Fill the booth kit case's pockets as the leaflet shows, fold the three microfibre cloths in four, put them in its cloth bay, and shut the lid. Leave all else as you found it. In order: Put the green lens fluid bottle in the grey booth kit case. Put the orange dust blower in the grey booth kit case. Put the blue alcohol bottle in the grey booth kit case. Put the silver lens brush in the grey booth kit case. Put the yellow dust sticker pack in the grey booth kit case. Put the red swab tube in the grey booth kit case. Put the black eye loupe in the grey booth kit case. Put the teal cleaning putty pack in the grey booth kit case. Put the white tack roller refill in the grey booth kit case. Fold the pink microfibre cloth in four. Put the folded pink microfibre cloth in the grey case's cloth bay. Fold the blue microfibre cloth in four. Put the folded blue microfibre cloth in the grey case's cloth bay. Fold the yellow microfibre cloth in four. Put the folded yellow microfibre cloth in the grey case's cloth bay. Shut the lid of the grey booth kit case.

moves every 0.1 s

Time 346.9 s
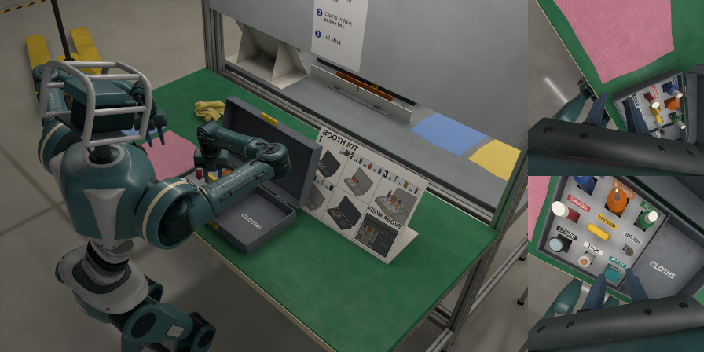C541 R461791584502600506600498501035e509722526 L407783624512599497598489515033e325715621

R514492493495485501500 L515501498501488506500
R512493494496487501500 L514501498501488507500
R509495496497491501500 L513501498501489506500
R506497498498494500500 L512501498500491505500
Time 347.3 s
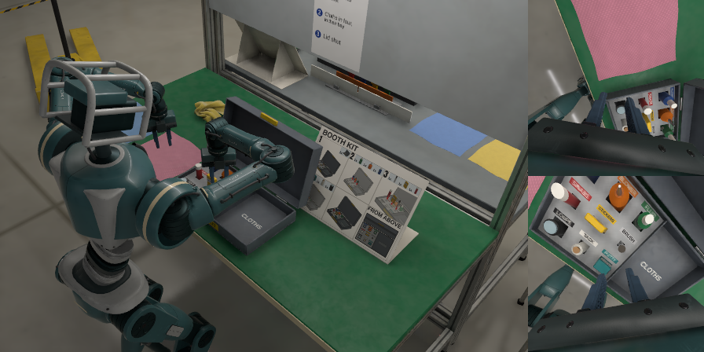C541 R466789582500600501598500517035e511721523 L413783623503600500595497531033e337711625

R502498499 L508500499500494504500
L505500500500496502500
R500500500
hold
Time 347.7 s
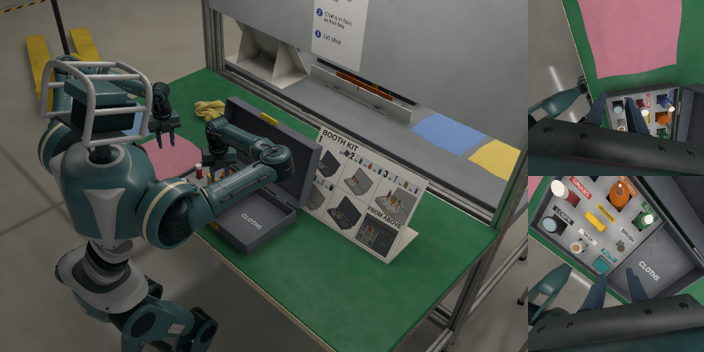C541 R466788582500600500598499519035e511721523 L415783623500600500593500536033e341709625

hold
hold
B500503500
B500506499
B500510498
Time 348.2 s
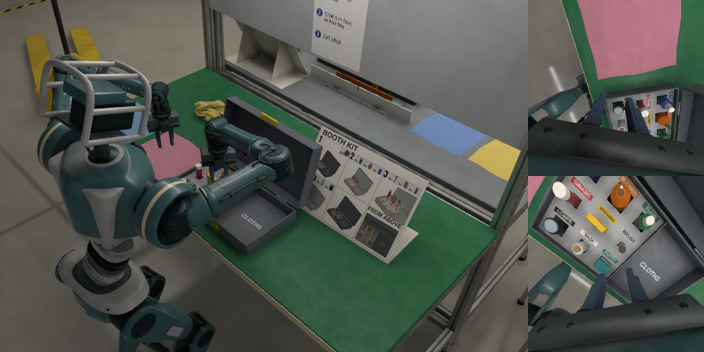C541 R465788582500600500598500518035e510721523 L414783624500600500594500535033e341709626

B500513498
B500516498
B501519497
B501522496
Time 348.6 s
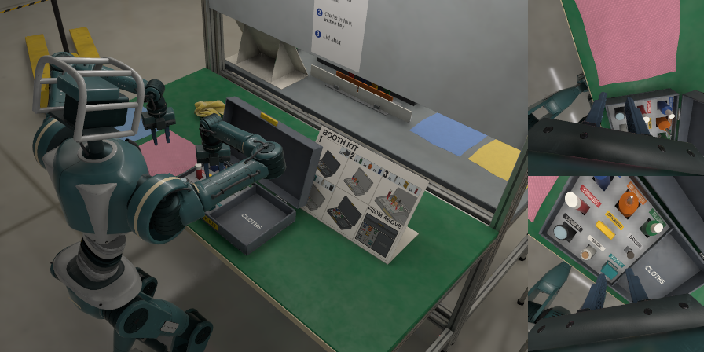C541 R460788586500600500598500518035e505721527 L409783628500600500594500535033e336709631

B501525496
B500528495
B500530495
B501532495
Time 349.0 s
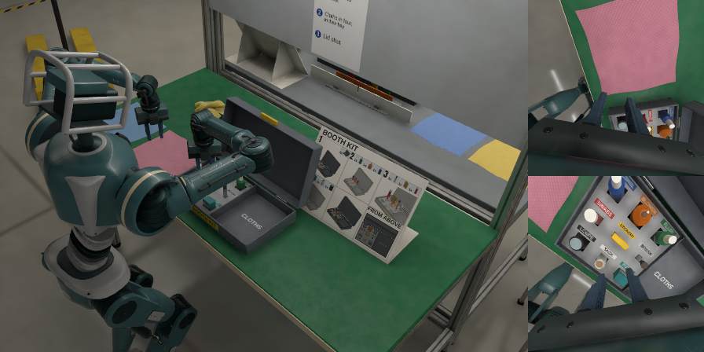C541 R452788593500600500599499516035e497721532 L402783635500600500594500533033e329709639

B501534495
B501536494
B501538494
B501539493
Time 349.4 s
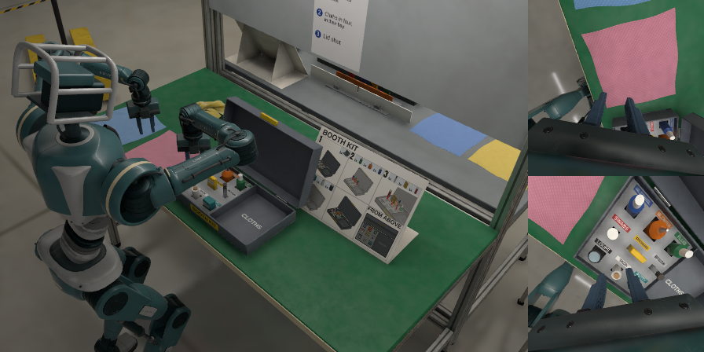C541 R443788601500600500599499515035e486721540 L394783644500600500595500532033e320709649

B501540493
B501540493
B501541494
B501541494
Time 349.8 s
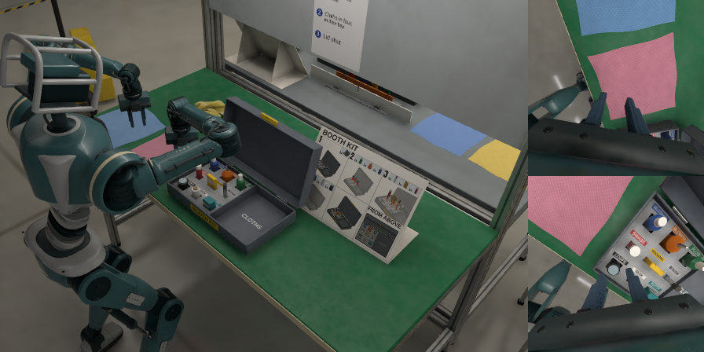C541 R432788611500600500599500513035e474721550 L383783655500600500595500530033e310709662

B501541493
B501540493
B500539493
B500539494
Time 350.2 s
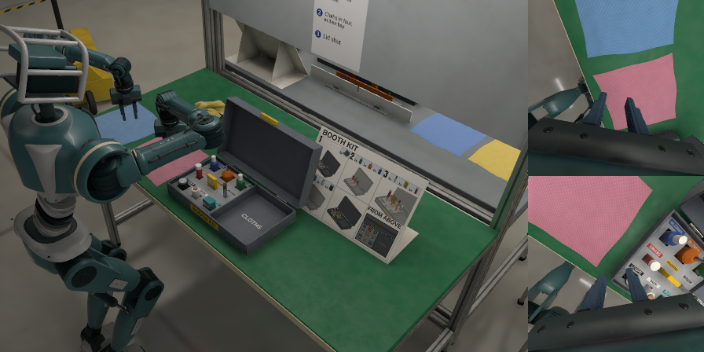C541 R420788622500600500599500511035e462721559 L372783667500600500596500528033e300709674

B501538494
B501536494
B501534494
B501532495
